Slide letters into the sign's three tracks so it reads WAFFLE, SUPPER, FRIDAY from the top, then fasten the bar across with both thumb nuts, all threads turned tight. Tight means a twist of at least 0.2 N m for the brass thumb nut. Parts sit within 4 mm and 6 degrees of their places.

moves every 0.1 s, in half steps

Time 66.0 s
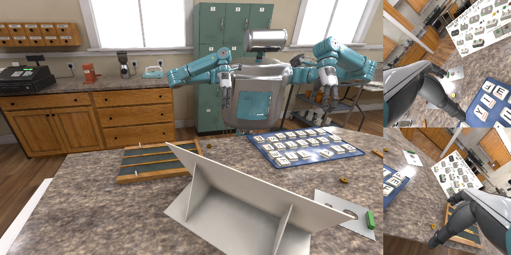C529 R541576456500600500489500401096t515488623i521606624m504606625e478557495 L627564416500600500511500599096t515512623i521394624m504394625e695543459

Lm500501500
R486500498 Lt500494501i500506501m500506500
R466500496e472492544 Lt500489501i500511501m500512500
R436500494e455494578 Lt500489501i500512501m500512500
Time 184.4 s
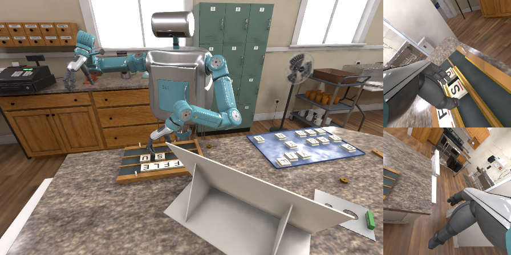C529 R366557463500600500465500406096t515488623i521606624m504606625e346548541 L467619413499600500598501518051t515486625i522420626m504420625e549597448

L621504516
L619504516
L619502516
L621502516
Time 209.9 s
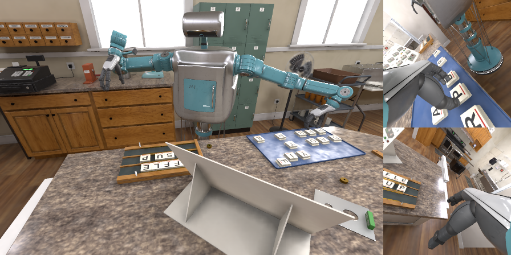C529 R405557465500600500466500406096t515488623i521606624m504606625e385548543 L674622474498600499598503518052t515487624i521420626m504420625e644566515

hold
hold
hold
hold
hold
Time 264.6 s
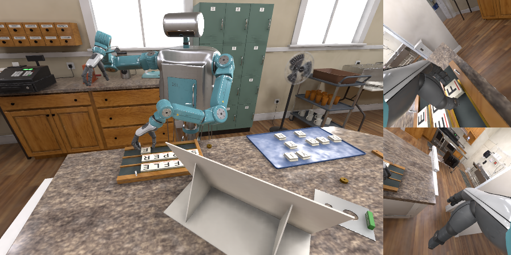C529 R375557485500600500458500409096t515488623i521606624m504606625e362548565 L444622427500600500598500518052t515486624i521420626m504420625e531595456

L578480517
L606494523
L619502526
L623502526502498500500
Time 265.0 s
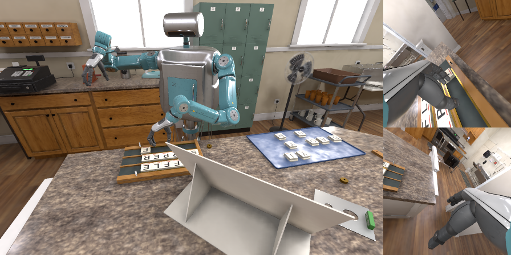C529 R375557485500600500458500409096t515488623i521606624m504606625e362548565 L465619431499600499598501518052t515486624i521420626m504420625e550599458

L623504528
L623504528
L623504526
L621504526
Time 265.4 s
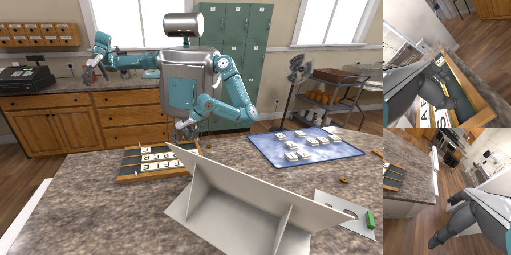C529 R375557485500600500458500409096t515488623i521606624m504606625e362548565 L491620436499600500598501519052t515486624i521420626m504420625e576598466

L623504526
L623504526500498500500
L619504528e611426577
L615502527e576456596
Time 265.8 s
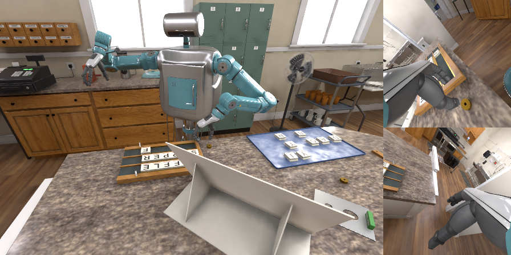C529 R375557485500600500458500409096t515488623i521606624m504606625e362548565 L518620442498600499598502520052t515486624i521420626m504420625e603585481

L617502525e544488613
L621504526e529494618
L623506526502498498500e518488612
L626506525e509486603
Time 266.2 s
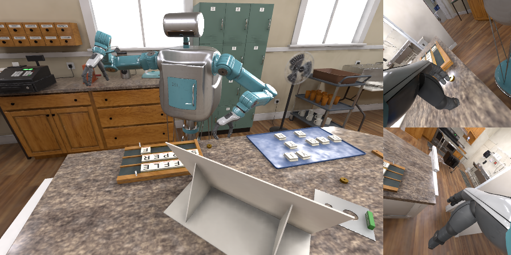C529 R375557485500600500458500409096t515488623i521606624m504606625e362548565 L540620446498600499598502519052t515486624i521420626m504420625e610582505

L625506527
L623504526
L623504526500498498500
L625506527
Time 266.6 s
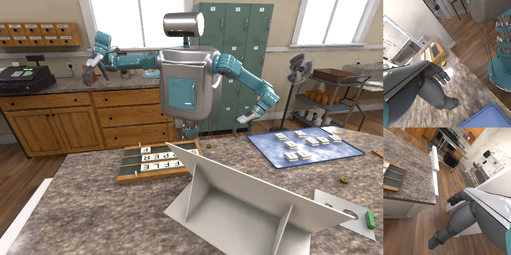C529 R375557485500600500458500409096t515488623i521606624m504606625e362547565 L566621452498600499598502520052t515486624i521420626m504420625e610579523

L625506527e488502535
L623506526e487512520
L623506528502498500500
L623506528
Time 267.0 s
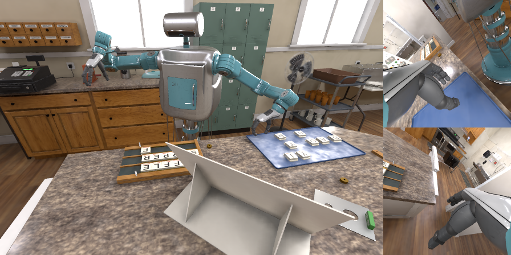C529 R375557485500600500458500409096t515488623i521606624m504606625e362548565 L596621458498600499598502521052t515486624i521420626m504420625e609579528

L623504528
L619506528
L597506524
L568504517502498500500
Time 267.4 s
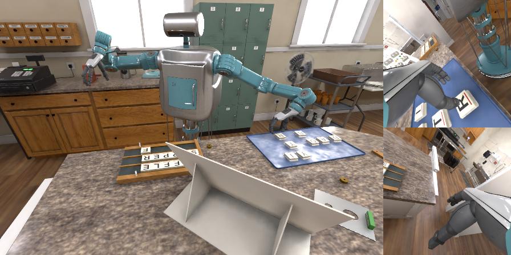C529 R375557485500600500458500409096t515488623i521606624m504606625e362548565 L618622462498600499598502521052t515486624i521420626m504420625e612574525

L537504510
hold
hold
L500502502
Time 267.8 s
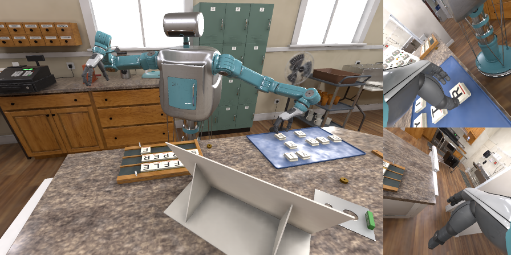C529 R375557485500600500458500409096t515488623i521606624m504606625e362548565 L625622464498600500598502522052t515486624i521420626m504420625e613573524

hold
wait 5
L502500500
hold
hold
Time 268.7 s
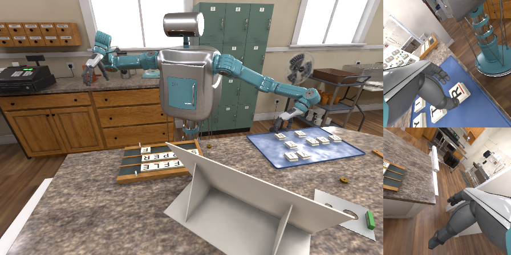C529 R375557485500600500458500409096t515488623i521606624m504606625e362548565 L625622464498600500598502522052t515486624i521420626m504420625e613573524

hold
L500516500
L500530500500498500500
L500536500
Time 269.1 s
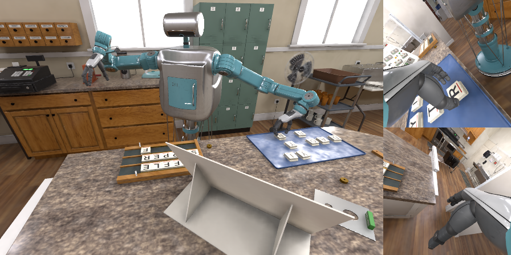C529 R375557485500600500458500409096t515488623i521606624m504606625e362548565 L625625464498600500597502523052t515486624i521420626m504420625e613575523

L500532500t501497500i500503500m500503500
L500524500t501495500i500505500m500505500
L500516500t500495500i500505500m500505500
L500508500t500495500i500505500m500505500
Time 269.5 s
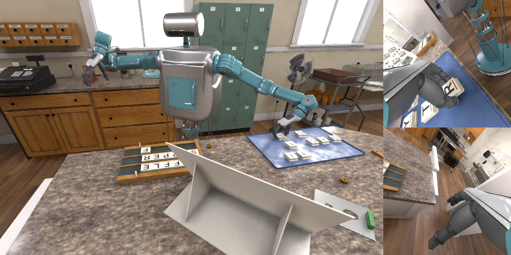C529 R375557485500600500458500409096t515488623i521606624m504606625e362548565 L625631464498600500597502523044t515483625i521424626m504424625e612577523

Lt500495499i500505499m500502499
Lt501482496i499512497m500505498
L500500500t502470492i499519495m500508498
L500490500t502472492m500508498
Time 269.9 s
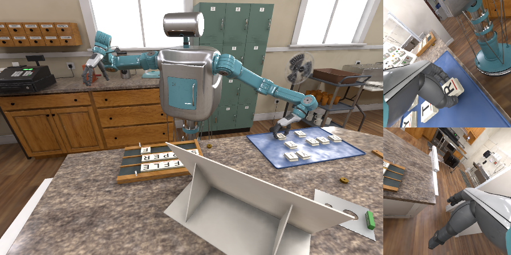C529 R375557485500600500458500409096t515488623i521606624m504606625e362548565 L625631464498600500597502523039t515480624i521427625m504426625e612577523

L498476500t503474493m500509498
L488462496498500500500t503477494i500516496m500508498
L471456489t502480496i500514497m500507499
L439468476t501483497i500512498m501505499e498498512
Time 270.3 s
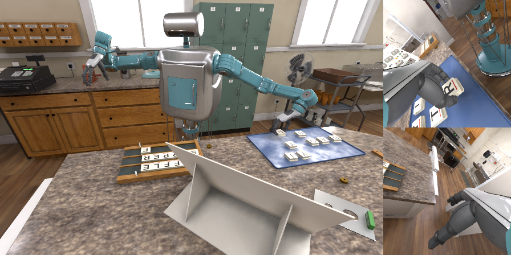C529 R375557485500600500458500409096t515488623i521606624m504606625e362548565 L621623462498600499597502523039t515480624i521427625m504426625e612575524

L411484463t501486497i499510498
L393494458498500500500t501488498i499508499m500503499
L386496455t501490499i499507499
L384498457498502502500i500507499
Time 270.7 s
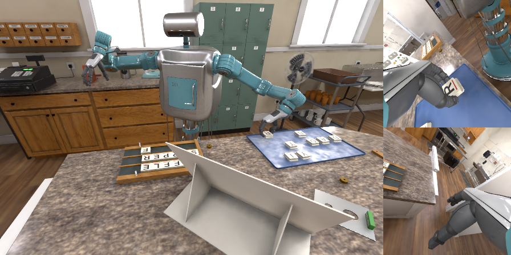C529 R375557485500600500458500409096t515488623i521606624m504606625e362548565 L598622453499600499597501523040t515481624i521427626m504426625e610578525

L383498459498502502500
L383498459496500501500t501490498
L381498460496500501500
L381498462
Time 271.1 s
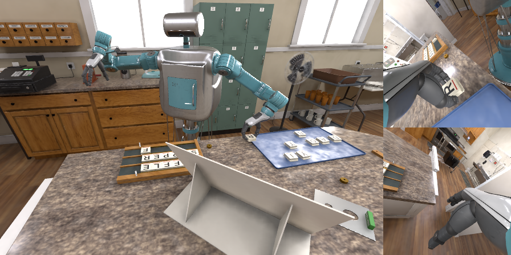C529 R375557485500600500458500409096t515488623i521606624m504606625e362548565 L573621445499600497598501522040t515481624i521427626m504426625e609582519

L383498462498502502500t501489498
L382498464496502501500t501487498i500509498
L380498466t501486498m500504499
L380498468
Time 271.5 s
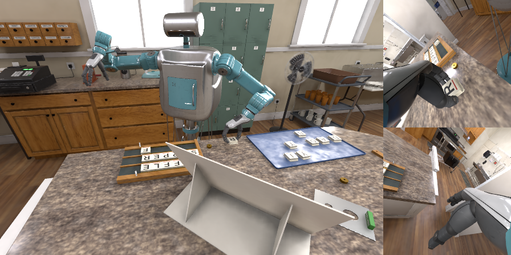C529 R375557485500600500458500409096t515488623i521606624m504606625e362548565 L547621438499600496598501521039t515481624i521427625m504426625e609585504

L379496470496500501500
L379496470496502501500
L379498472e447528404
L381498472498500502500t501488498e423544414
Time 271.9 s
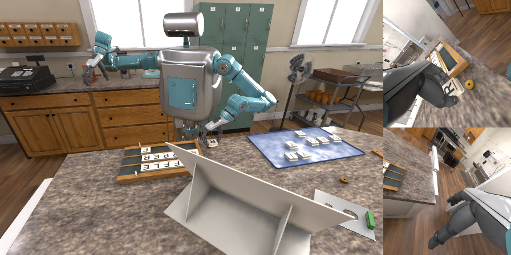C529 R375557485500600500458500409096t515488623i521606624m504606625e362548565 L521620433500600494598502520039t515481624i522427625m504426625e602587483

L379498474496500501500e407550424
L376498476i499508499e396548432
L376500478496502499500m500503500e386542439
L376500478
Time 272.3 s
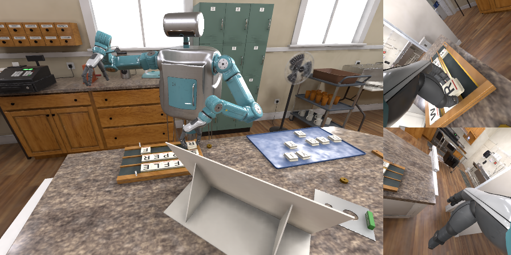C529 R375557485500600500458500409096t515488623i521606624m504606625e362548565 L498620429500600493598502519040t515481624i521427626m504426625e580597468

L378500480t501489498
L377498484496500501500t500490498i500507498
L377498486t500491499i500507499
L377500486496502499500i500506499
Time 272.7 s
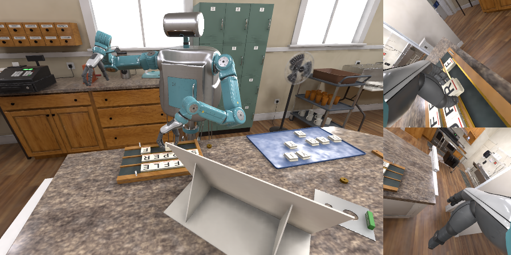C529 R375557485500600500458500409096t515488623i521606624m504606625e362548565 L469620425500600491598502519040t515481624i521427626m504426626e555600460

L377500486t501489498i500507499
L376500490
L376500492496500501500t501490498e400464480
L376500492e401456484
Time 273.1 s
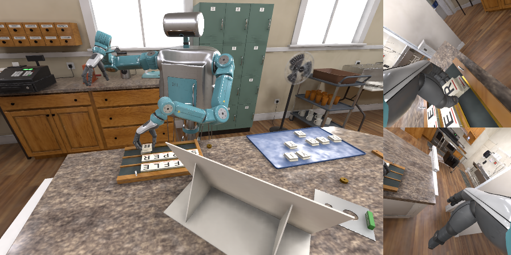C529 R375557485500600500458500409096t515488623i521606624m504606625e362548565 L445620424501599490598501518040t515481624i521427626m504426626e532595456

L382500491496502501500
L405502497
L434500497t501489499m500503499e445468501
L466500496e474480498
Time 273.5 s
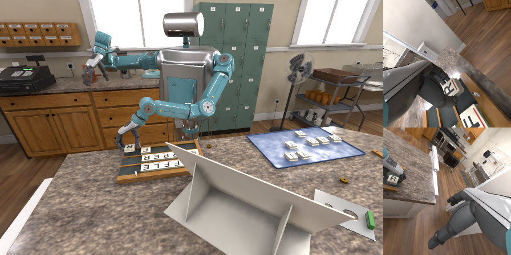C529 R375557485500600500458500409096t515488623i521606624m504606625e362548565 L424620423500599488598502517040t515481624i521427626m504426626e514586455

L490500498498500500500e492492497
hold
hold
Lt501491498i500506499
hold
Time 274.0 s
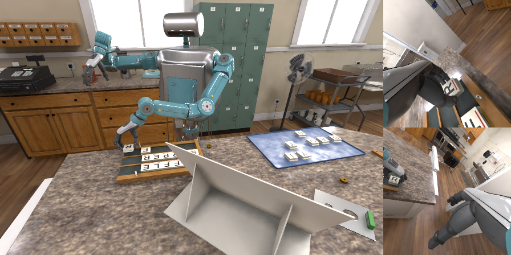C529 R375557485500600500458500409096t515488623i521606624m504606625e362548565 L424620423501599488598502517040t515481625i521427626m504426625e513585455

Lt501492499m500502499
Lt501490499m500503499
Lt501488498i499508498
Lt501487498
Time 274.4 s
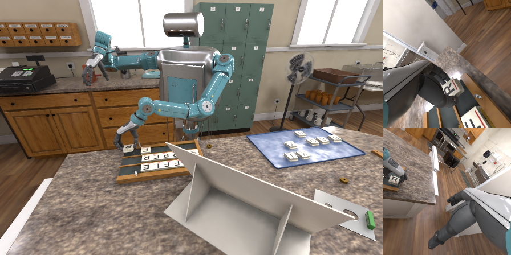C529 R375557485500600500458500409096t515488623i521606624m504606625e362548565 L424620423501599488598502517040t515481624i521427625m504426625e513586455

L500502500
L500512498e503496496
L500524498502498498500m501504499e503492492
L502526498t500487498i500509499e503496494
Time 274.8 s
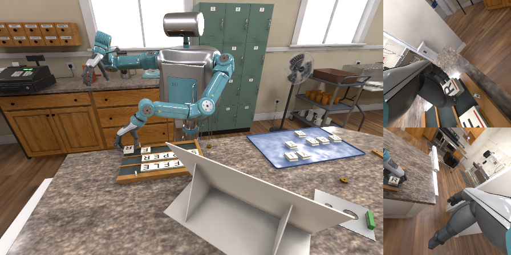C529 R375557485500600500458500409096t515488623i521606624m504606625e362547565 L424623422501599488598501518040t515481624i521427625m504426625e514585454

L504522501500500498500
L503514509m500504499
L502508512502500500500
L507506507512500502500t501489498i500507498m500503499
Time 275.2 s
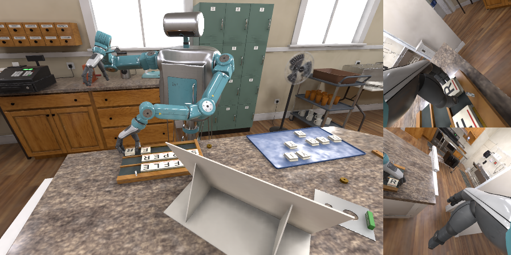C529 R375557485500600500458500409096t515488623i521606624m504606625e362547565 L424626423502599488598500518039t515481624i521427626m504426625e515586455

L512508500521500506500t502490498
L520508499518500503500i500506499
L528506503510500502500t502489498i500508499
L534502506t502485497i500510498m500505499
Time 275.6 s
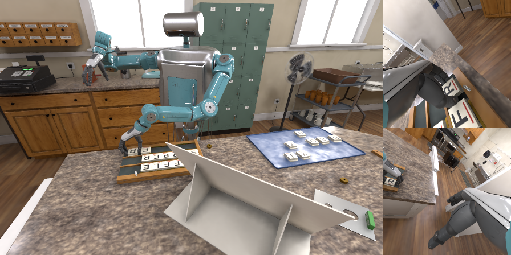C529 R375557485500600500458500409096t515488623i521606624m504606625e362547565 L428627424500600500598500518040t515481624i521427625m504426625e518587454

L538502504t502488498i500508498m500504499
L541500507t500496500i500503500m500501500
L543498509500502498500t500501500i500499500m500499500
L541498509t500501500i500498500m500498500
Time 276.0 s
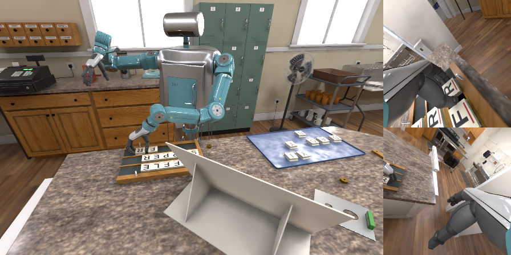C529 R375557485500600500458500409096t515488623i521606624m504606625e362547565 L436627425499600500598501518041t515482624i521426625m504426625e527591454

L533498507t500502500i500498500m500498500
L524498504t500502500i500498500m500497500
L516498503t500503500i500497500m500497500
L508498501i500497500
